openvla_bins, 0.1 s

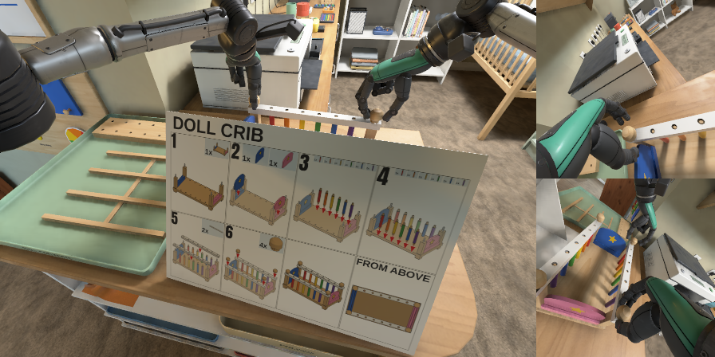R 240 -144 547, 3 71 71, -88 -32 36, 26, tips 14 26 124, 24 65 125, 6 68 125, -10 43 56, -22 42 51. L -34 -202 613, 4 69 72, 2 72 -69, 49, tips 15 -15 124, 24 -80 125, 6 -79 125, -10 -41 66, -22 -39 59. Base. Head 11 34. Camera 454, -4 -70 -71

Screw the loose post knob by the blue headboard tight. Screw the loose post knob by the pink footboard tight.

128 128 128 128 128 128 117 128 124 128 128 133 128 128 132 128 128 128 129 128 128 128 128 128 128 128 128 128 132 128 128 128 128 128 128 128 128 128 128 128 128 128 128 128 128 128 128 128 128
